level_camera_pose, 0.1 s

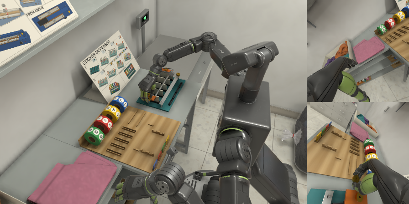R -27 917 1022, -1 100 -2, -69 -2 -73, 17, tips 15 30 125, 24 62 127, 6 61 125, -11 43 56, -22 42 51. L -49 772 378, 1 100 0, 95 -1 -31, 96, tips 15 12 123, 21 -106 124, 4 -106 125, -13 -107 122, -28 -104 102. Base. Camera 1792, 0 68 73, 100 0 0
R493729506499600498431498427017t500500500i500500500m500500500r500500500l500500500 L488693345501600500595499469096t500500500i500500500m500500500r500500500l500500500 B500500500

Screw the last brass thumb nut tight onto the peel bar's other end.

R496729506499600498454498411002t502511497i498492497m500498499 L488693344
